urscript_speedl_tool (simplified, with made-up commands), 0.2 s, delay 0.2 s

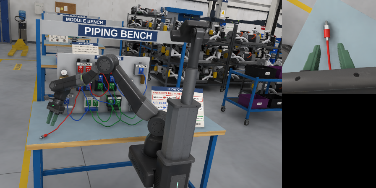R -487 670 1382, -23 92 -32, -81 0 59, 33. Base. Camera 753, 3 30 95, 99 -11 0

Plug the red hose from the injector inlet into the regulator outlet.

speedl(in_tool([-0.001, -0.002, 0.000, 0.02, 0.00, -0.01]), a=5)
rq_move(178)
set_base([0.000, 0.000, 0.00])
